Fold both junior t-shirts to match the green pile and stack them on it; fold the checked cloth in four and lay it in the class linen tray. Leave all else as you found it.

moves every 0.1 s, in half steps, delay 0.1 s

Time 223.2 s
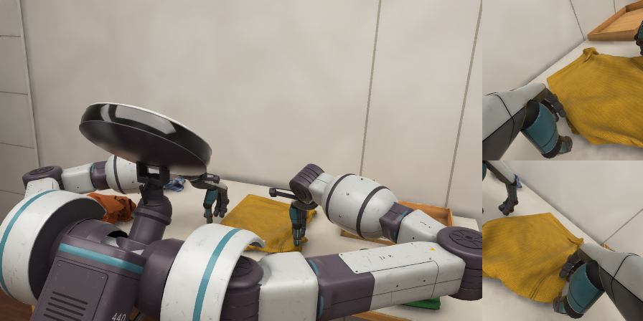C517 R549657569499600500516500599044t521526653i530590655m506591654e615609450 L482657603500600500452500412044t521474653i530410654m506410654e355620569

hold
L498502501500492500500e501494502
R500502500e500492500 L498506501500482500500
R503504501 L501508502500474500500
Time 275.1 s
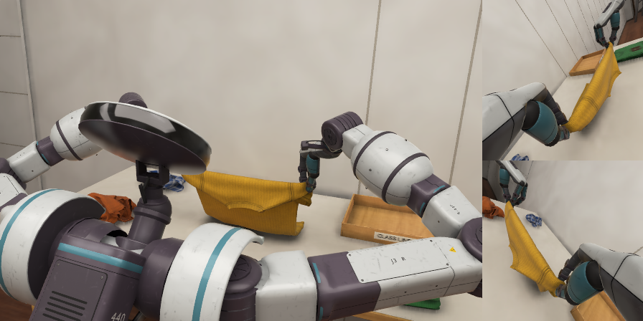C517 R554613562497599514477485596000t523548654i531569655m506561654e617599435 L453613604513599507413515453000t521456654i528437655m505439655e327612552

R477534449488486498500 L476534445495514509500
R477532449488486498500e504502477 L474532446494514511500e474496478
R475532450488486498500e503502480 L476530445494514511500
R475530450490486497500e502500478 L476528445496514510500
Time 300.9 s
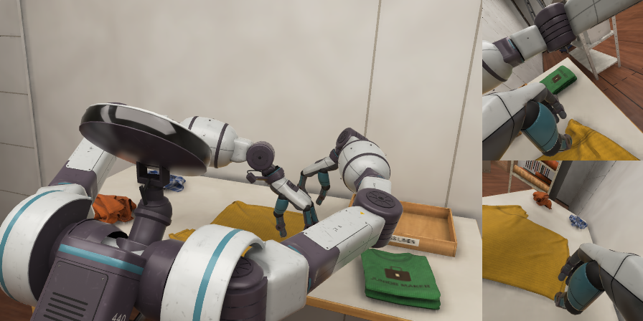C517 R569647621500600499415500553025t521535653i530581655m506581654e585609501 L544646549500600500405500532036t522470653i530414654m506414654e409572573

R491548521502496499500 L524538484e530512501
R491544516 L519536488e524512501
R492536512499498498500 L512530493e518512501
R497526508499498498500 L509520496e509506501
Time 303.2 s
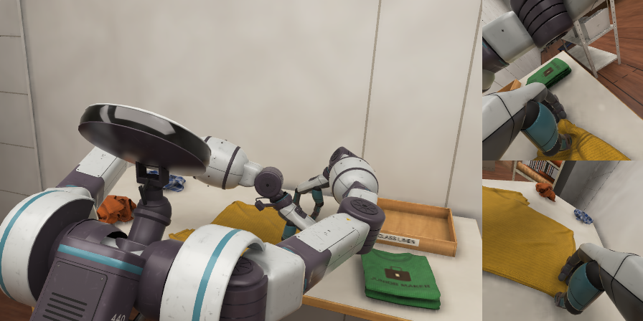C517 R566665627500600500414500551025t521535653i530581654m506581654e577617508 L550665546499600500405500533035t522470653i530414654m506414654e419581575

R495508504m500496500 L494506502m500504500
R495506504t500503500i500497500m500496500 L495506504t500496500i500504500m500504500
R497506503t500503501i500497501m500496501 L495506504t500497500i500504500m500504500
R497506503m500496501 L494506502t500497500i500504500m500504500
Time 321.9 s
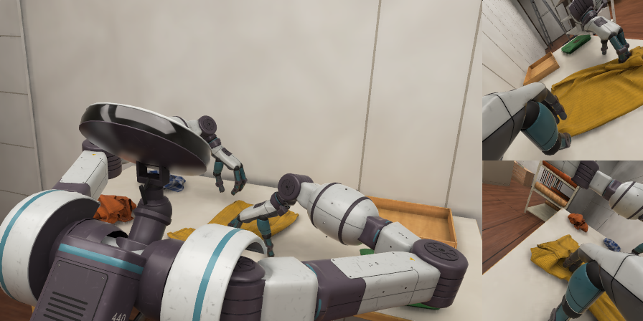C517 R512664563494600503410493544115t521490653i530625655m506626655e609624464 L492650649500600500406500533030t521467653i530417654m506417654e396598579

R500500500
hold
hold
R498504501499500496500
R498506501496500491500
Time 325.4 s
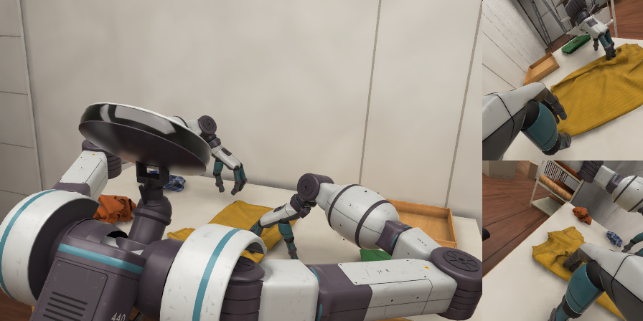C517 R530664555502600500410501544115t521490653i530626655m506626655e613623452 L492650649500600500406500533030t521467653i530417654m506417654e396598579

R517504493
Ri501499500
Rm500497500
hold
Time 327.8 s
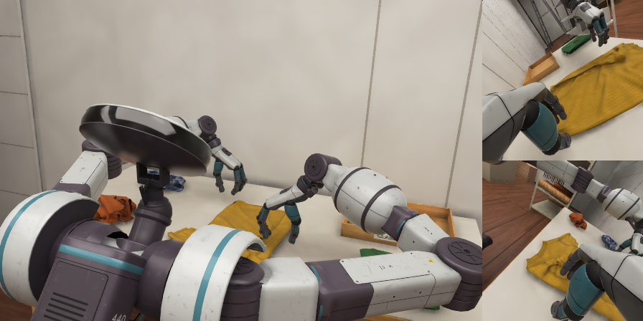C517 R533649553500600499410501544060t521517653i530597655m506598654e614615451 L492650649500600500406500533030t521467653i530417654m506417654e396599579

Re501456493
Re501460493
Re500456494
Re500458494
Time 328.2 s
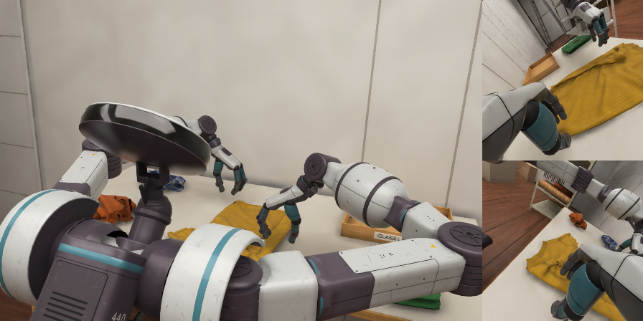C517 R533649554500600499410501544060t521517653i530598655m506598654e615606450 L492650649500600500406500533030t521467653i530417654m506417654e396598579

R500498500e498454494
Re498460494
Re498464494
hold
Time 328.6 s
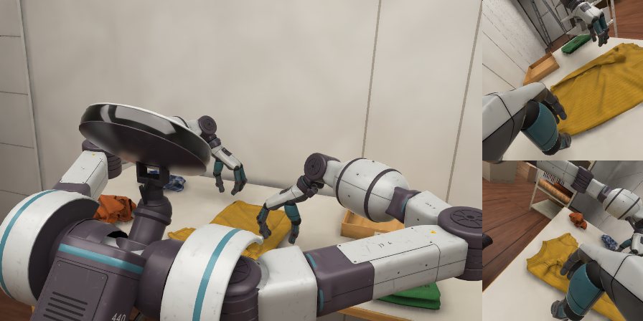C517 R533649553500600499410501544060t521517653i530598655m506598654e614597449 L492650649500600500406500533030t521467653i530417654m506417654e396598579

hold
hold
R491498504t500503500i500497500m500497500
R481494507t500506500i500494500m500494500
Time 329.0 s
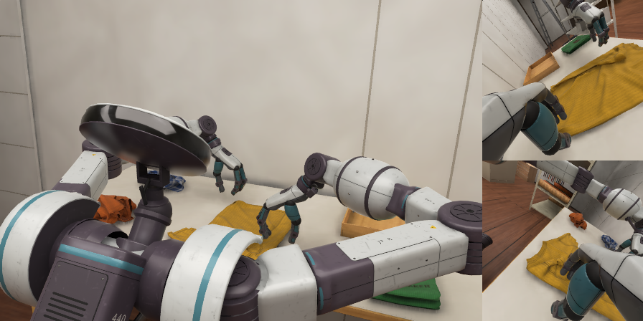C517 R533649553500600499410501544060t521517653i530598655m506598654e614594448 L492650649500600500406500533030t521467653i530417654m506417654e396598579

R470492512t500509500i500491500m500491500
R461490516502500499500t500511500i500489500m500489500e489486530 L503502501500502500500
R453488521t500511500i500489500m500490500e486482536 L504502500
R445488524t500504500i500495500m500495500e484482541 L504502499
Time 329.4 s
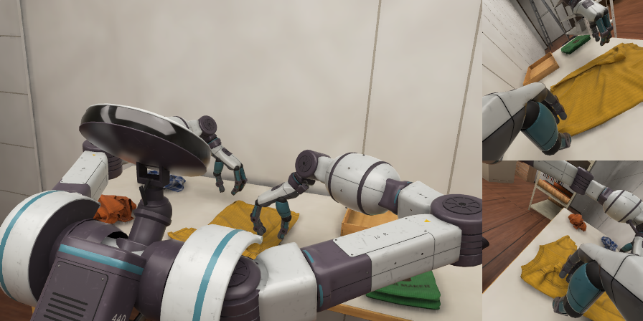C517 R526647556501600500410501544039t521528653i529587655m506587655e612593453 L492650649500600500406500534030t521467653i530417654m506417654e397599579

R442490523t500503500i500497500m500497500e480484547 L502502499
R441492524i500498500e478484548 L502504499500502500500
R441494524t500506499i500495499m500497500e477486546 L504504500
R443494525t500502500i500499500m500499500e477488546 L504502500502502499500
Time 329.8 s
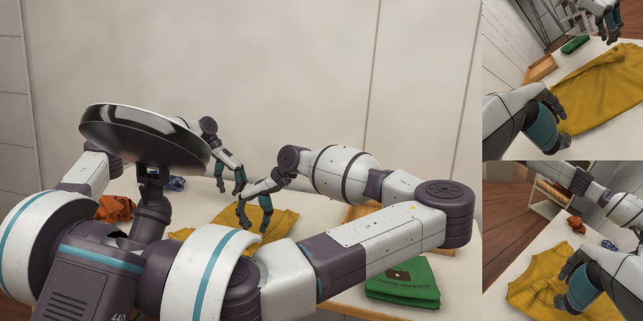C517 R513645562501600499410501544030t521532653i529582655m506583654e608589464 L493650649500600500406500535030t521467653i530417654m506417654e397599579

R443494525e476490546 L504502499
R443494525503500501500e473486545 L502502499
R442496523 L504504499
R442496523 L504504499500502500500
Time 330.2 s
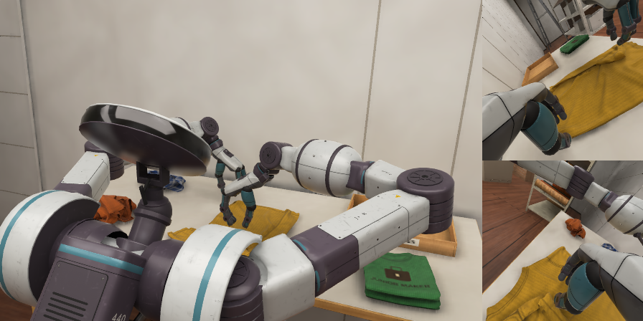C517 R500644567501600500410501544027t521534653i529582655m506582655e602586474 L494651649500600500406500535030t521467653i530417654m506417654e398599579

R443500525 L504504499
R442500528e465484546 L503504501
R440500526 L503504501
R435500526 L504504499
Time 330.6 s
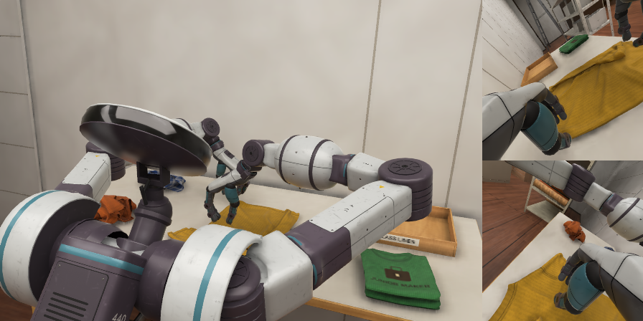C517 R488644573501600500410500544028t521533653i529582655m506582655e595583485 L495652649500600500407500536030t521467653i530417654m506417654e399600579

R432504529e454490553 L504504499500502500500
R431506532e454490551 L504504499
R430508530e451490550 L504506499
R432508529 L504506499
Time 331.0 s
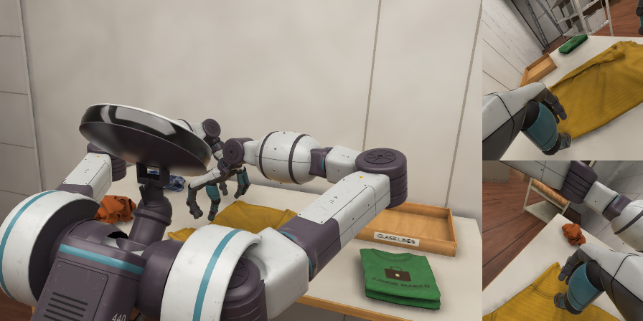C517 R473645579501600500410501544028t521533653i529582655m506582655e585581496 L495653648500600500407500537030t521467653i530417654m506417654e400600579

R436510528 L504506499500502500500
R440514526 L504508499
R449514523e460498534 L504508500
R458516519e466496527 L504508500
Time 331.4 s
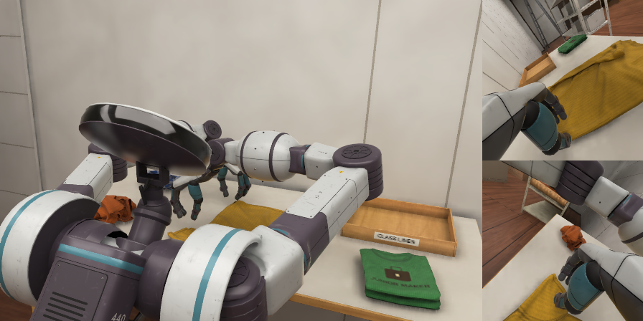C517 R459647585501600500410501544028t521533653i529582655m506582655e574581506 L496655648500600500407500538030t521467653i530417654m506417654e400601579

R469520515 L504510499
R478528509 L503510497
R488536507 L502514499
R493542503 L502514499
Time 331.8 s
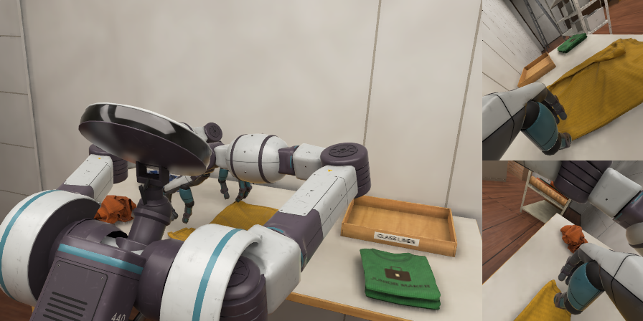C517 R452652587501600500410500544028t521533653i529582655m506582655e568582511 L497657648500600500407500538030t521467653i530417654m506417654e401602579

R496538501 L502512499
R498528501e499506503 L502506499
R500514500 Le499492498
R500504500
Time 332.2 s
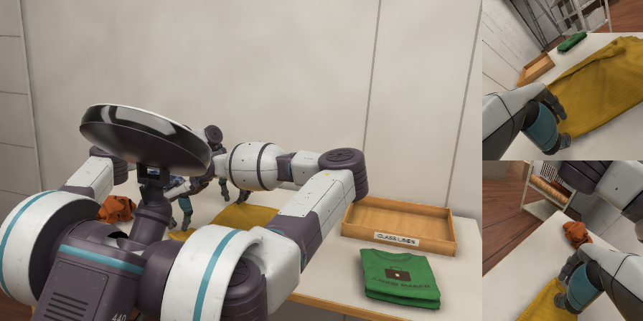C517 R452660588500600500410500544028t521533653i529582655m506582655e567586513 L497659648500600500407500538030t521467653i530417654m506417654e401604579

L500496500
hold
hold
hold
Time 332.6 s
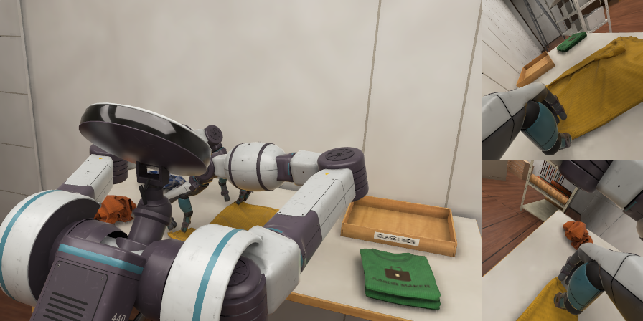C517 R452660588500600500410500544028t521533653i529582655m506582655e567586513 L497659648500600500407500538030t521467653i530417654m506417654e401602579

R500502500 L500502500
R496510500 L500512500
R492522501 L501524502
R488528503 L501530504
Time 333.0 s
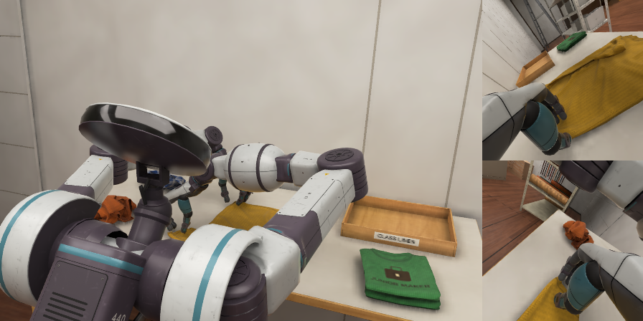C517 R451661588500600501410500544028t521533653i529582655m506582655e566586513 L497661648500600500407500538030t521467653i530417654m506417654e401603579

R491526504 L501528504
R494518502 L500520500
R497510499 L500510500
Ri500502500 L498508501
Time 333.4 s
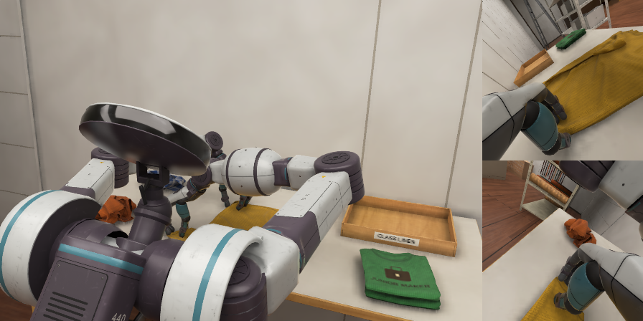C517 R449665588500600501410500544027t521533653i529581654m506582655e565589515 L497665648500600500407500538029t521467653i530417654m506417654e402606579

R500508500 Li500499501
R500506500t501501500 Lm500500501
Ri501503501
hold
Li500498500
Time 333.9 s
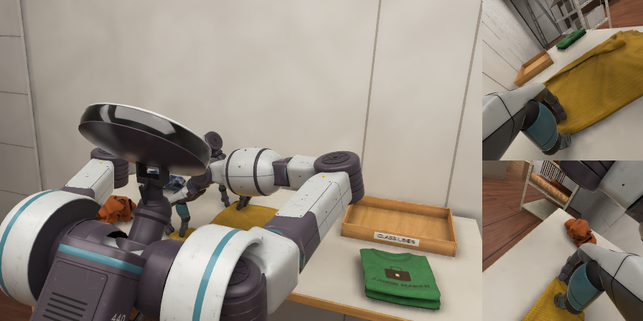C517 R449665588500600501410500544028t521534653i530582654m506582655e565589515 L497665648500600500407500538029t521467653i530418655m506417655e402606579

Lm500499500
hold
Rt501503500i500500501m499498500 L500508500t500499500i500501500m500502500
R502506499t500506500i500496500m499495500 L502508499t500496500i500504500m500505500
R504506499i500495500 L504508499
R506508498t500505500i500494500m500495500 L506508498t500496500i500504500m500505500
R506508498t500505500i500495500m500495500 L506508500t500497500i500504500m500505500
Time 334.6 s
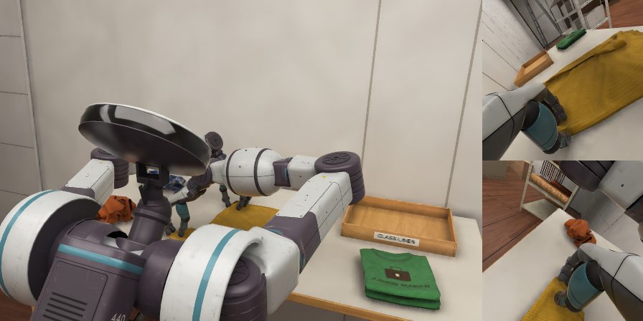C517 R450665588500600501410500544020t521538654i530579655m505578655e565589515 L498665648500600500407500538023t522464653i530420654m506421654e402606579

R506506498t500505500i500494500m500495500 L506506500t500497500m500504500
R507506497t500505500i500494500m500495500 L506508498t500497500i500503500m500504500
R508506499t500506500i500494500m500494500 L506508498t500496500i500503500m500504500
R506508500t500506500i500494500m500494500 L506506498t500496500i500502501m500504501
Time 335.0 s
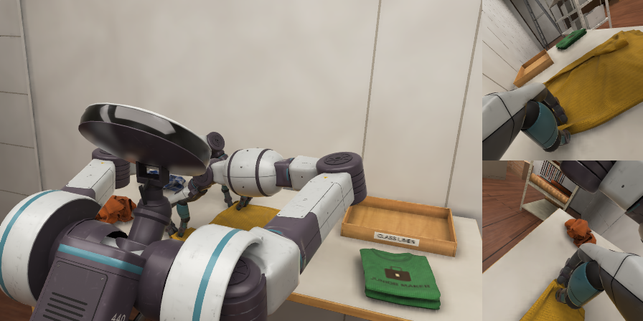C517 R451665587500600501410500544009t521543654i530573655m505572655e566589514 L499665647500600500407500538014t522461653i529426654m506427654e403606579

R506506498t500506500i500493500m500494500 L506506498t500496500i500502501m500504501
R507506497t500506499i500493499m500494499 L506508498t500496500i500502501m500504500
Rt500507500i500492499m500494500 Lt500496500i500503501m500504500
Rt501506498i500495498m501499499 L503508501t500495500i501503501m500504500
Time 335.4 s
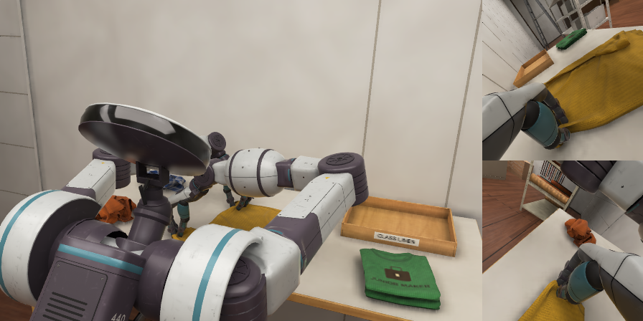C517 R452665587500600501410500544000t521548654i530567656m505565655e567589513 L501665647500600500407500538005t522457653i529431654m506432654e403606579

Rt501513496i499490497m501497498 Lt500495500i501503501m500504501
Rt502520493i499485495m501494497 Lt500494500i500505500m500504500
Rt502522492i499484494m500493497 L498508501t500495499i500505499m500504500
Lt500490497i500505498m500503498
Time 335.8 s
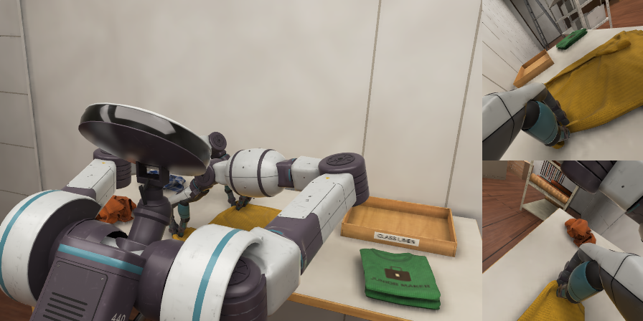C517 R452665587500600501410500544000t521548654i530566656m506564654e568589513 L501665647500600500407500538000t522456654i530435655m506436655e403606579

Lt501483494i500510496m500505497
Lt502478493i499513495m501506497
Rt502521493
hold
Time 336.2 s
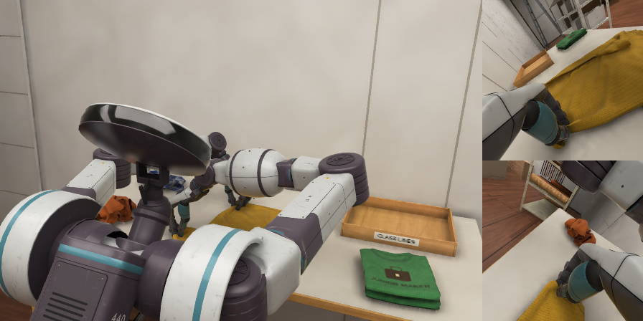C517 R452665587500600501410500544000t521549654i531566656m505563654e568589513 L501665647500600500407500538000t522454654i530436655m506438654e403606579

hold
hold
R504502499 L501506502
R506498498 L501504502
R509490496501500502500 L502500499
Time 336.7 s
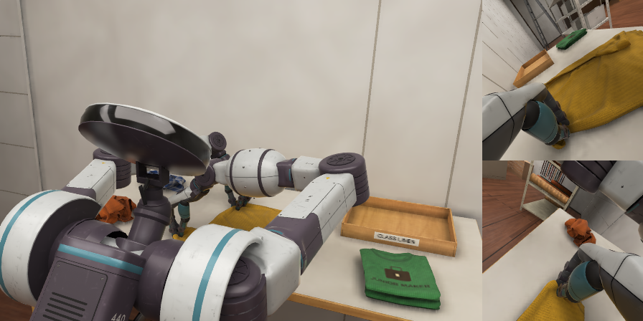C517 R452665587500600501410500544000t521549654i531566656m505563654e568589513 L501665646500600500407500538000t522454654i530436655m506438654e403606579

R513480495 L502498499501500502500
R517472493500500504500 L504494499
R519468493500500504500 L506488498501500502500
R522470491501500504500e525488477 L506488498501500504500
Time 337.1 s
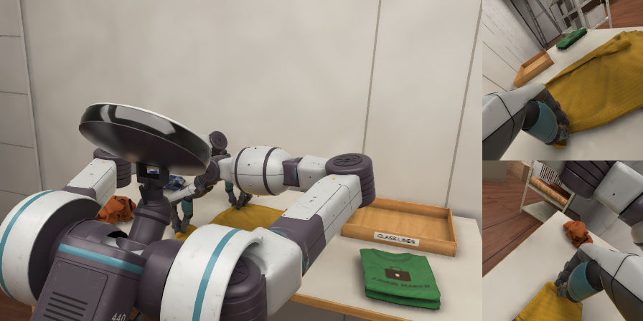C517 R455660586498600501410498544000t521549654i531566656m505563654e571589511 L501664646499600500407499538000t522454654i530436655m506438654e404606579

R522468489502500506500 L506488498
R525468488502500506500 L507488495501500502500
R527472487502500506500 L507488497501500504500
R527472487502500506500 L507490497
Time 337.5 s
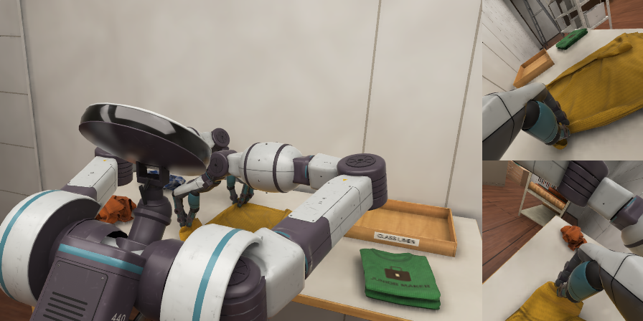C517 R460653583494600503410493544000t521549654i531566656m505563654e577587505 L503661646497600501407497538000t522454654i530436655m506438654e405604579

R529472486503500507500 L509490496501500504500
R529470486503500507500e532500468 L509488496501498504500
R533470485501500508500 L511486496501498504500
R533470487503500507500 L512488493501498504500
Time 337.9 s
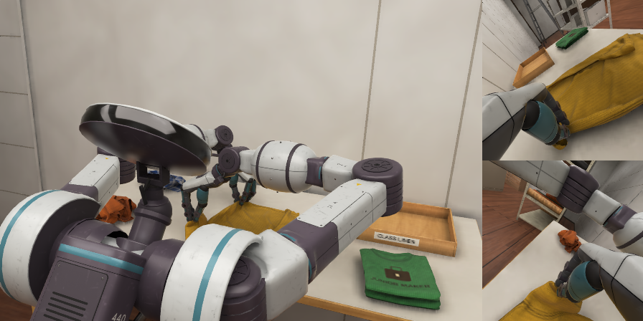C517 R466646581489599506411488544000t521549654i531566656m505563654e584588499 L505659645494600502407494537000t522454654i530436655m506438654e407602579

R535474484503500507500 L514490492501498504500
R535478484503500507500 L515492494501498504500
R535480486504500509500e531514464 L513492495501498504500
R535484484504500509500e532516461 L513492495501498504500
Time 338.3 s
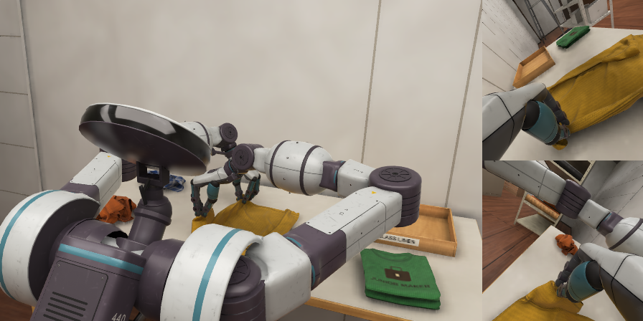C517 R474641577483598508412481544000t520549654i531565656m505563654e592590491 L507657644491600503407491536000t522454654i530436655m506438654e409600579

R535488484503500507500e532520461 L513494495501498504500
R536494483503500507500e530524462 L515496494501498504500
R536500483504500509500e529526460 L515500494501498504500
R536504483504500509500e530530458 L514502492501498504500
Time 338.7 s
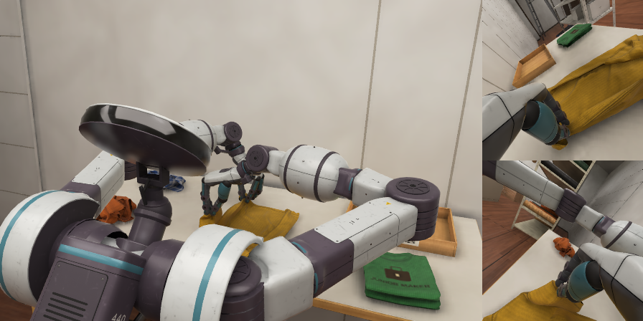C517 R481638574477597511413474543000t520550654i531565655m505563655e599594482 L510655643488599504407488534000t522454654i530436655m506438654e411598578

R538506482503500507500e527532459 L514504492501498504500e513490499
R540512482503498507500e528536456 L515504494501498504500
R540514482504498509500e525532455 L515502494501498504500
R538516482504500509500e523534456 L515506494501498504500
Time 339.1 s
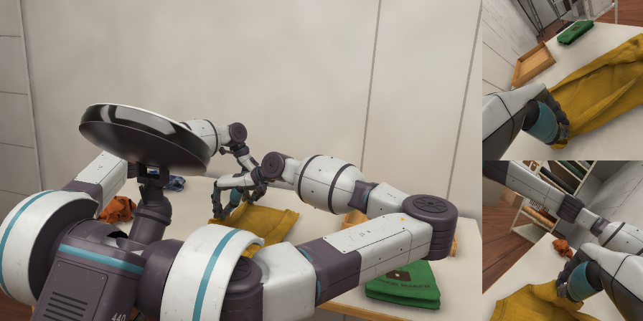C517 R489640570471595514415467542000t520550654i531565655m505563655e605601473 L513656641485599505407485532000t522454654i530436655m506438654e414596578

R538518482503500507500 L514506492501498504500
R536518483503500507500 L515506494501498504500
R535518486503500507500 L513506495501498504500
R531522485503500507500 L511508496
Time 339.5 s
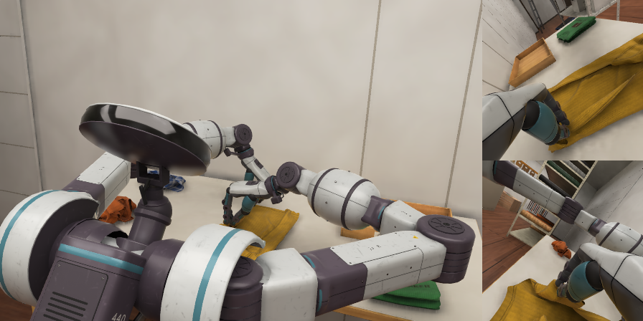C517 R497643567465592517417461541000t520550654i531565655m505563655e610609463 L516657640482598506407481531000t522454654i530436655m506438654e417596578

R529522486503500507500 L511508496501498502500
R530526488503500507500e510528466 L511510496501498504500
R528530489503500507500 L510512494501498504500
R525532488503500507500 L509512496501498504500
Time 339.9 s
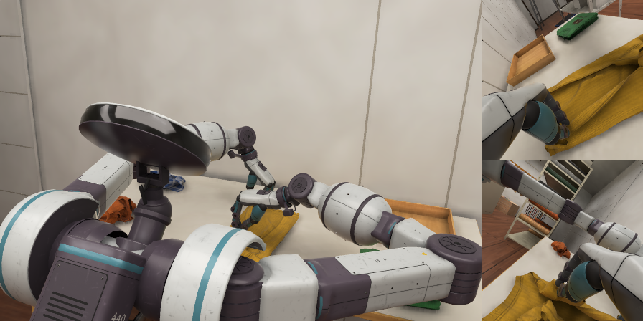C517 R504649564460590519420456540000t520550654i531565655m505563655e613616455 L519659639480598506407479529000t522454654i530436655m506438654e420596577

R522532489502498506500 L507512497501498504500
R519528493501500504500 L506512498501498502500
R515522494501500504500 L504510499501498502500
R510518494 L502508499
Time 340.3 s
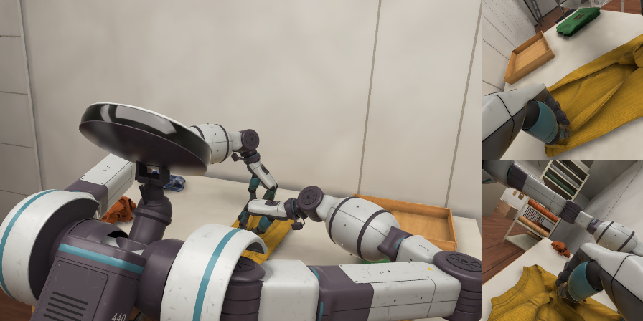C517 R508655562457588521422452539000t520550654i531565655m505563655e614623449 L520662638478597507407477528000t522454654i530436655m506438654e422597577

R507514497501500502500 L504504499
hold
hold
R500500500
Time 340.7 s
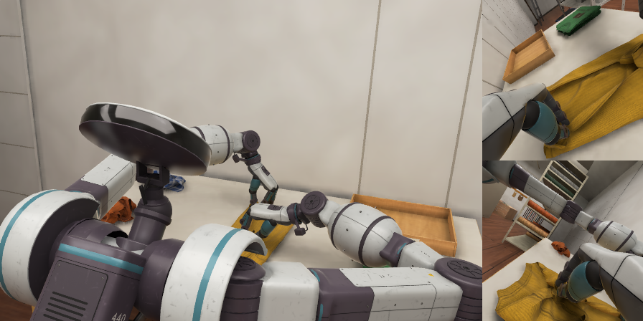C517 R509657561455587522422451539000t520550654i531565655m505563655e614626447 L521663638477597507407476527000t522454654i530436655m506438654e422597577

hold
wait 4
R502498499499500496500t503520493i498486495m501494497 L501500497t501481493i499512495
R502496499498500494500t502510496i498495498m501501499 L503498497t501489496i500504498m499498499
R502494499497500493500t501494499i498509500m501512500e501474508 L504494499499498498500t500504498i500489500m499486500
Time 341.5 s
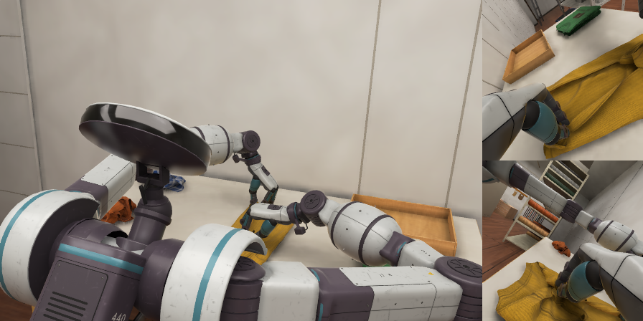C517 R510657561457588521421452539000t520550654i531565656m505563655e614625447 L521663638477597507407476527000t522454654i530435655m506438654e422597577

R501494497496500491500t501484499i499517500m501514500 L506494498499498496500t499513499i500484500m500480501
R501492497496500491500t502482500i499519500m500516500 L505496496t499516500i500480501m500481501
R502494499495500493500i500513499m500511500 L503496497499500498500t500512501i500488500m500490501
Rt500495500i500504499 L502498499t500504500i500496499
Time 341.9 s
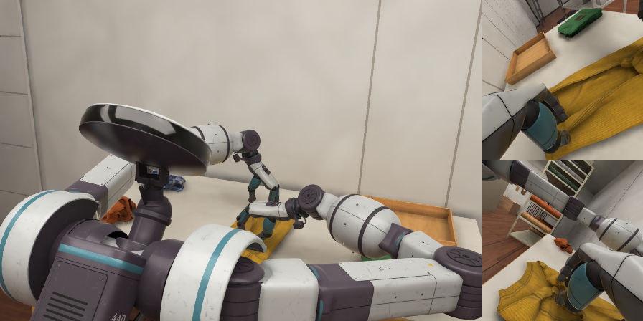C517 R510656561462591519419458540025t521535653i530582655m506579654e615620449 L522662637479598506406478527027t521466653i530418656m506418655e422597577

hold
Lm500500499
hold
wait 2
R502500499499500496500 L504500499499500498500
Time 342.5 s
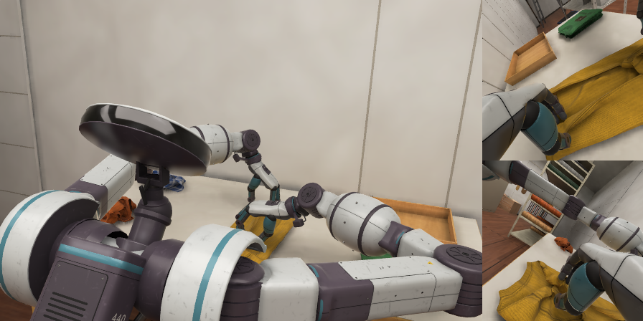C517 R510655561463591518418459540030t521532653i530583654m506583654e615619449 L522661637479598506406478527030t521467653i530417654m506417654e422597577

R504500499496500491500 L507500497499500496500
R507500497495500487500 L509500496498500494500
R510500494494500485500 L513500495497500493500e500500500
R517498493492500480500 L519500493497500488500
